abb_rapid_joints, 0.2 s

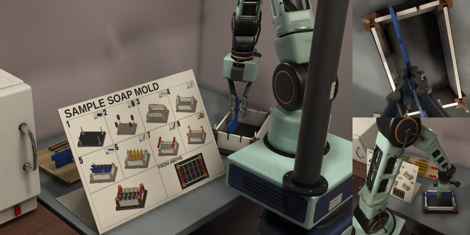R joints 21 28 -13 123 11 31 25, 364 -215 90, -1 0 -100, -92 -38 1, 3. Torso joints 427. Base. Camera -543 996 796, 62 -65 -43, -71 -70 3
MoveAbsJ [21.5,27.8,-12.9,122.8,11.4,30.9,24.9], vmax, fine, tool0;
g_MoveTo 2.8;
Set_torso [426.6];
Set_base [0.0,0.0,0.0];

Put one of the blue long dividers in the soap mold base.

MoveAbsJ [21.7,28.6,-12.6,122.9,11.7,30.0,24.6], vmax, fine, tool0;
g_MoveTo 0.0;
Set_base [0.1,-0.1,0.0];
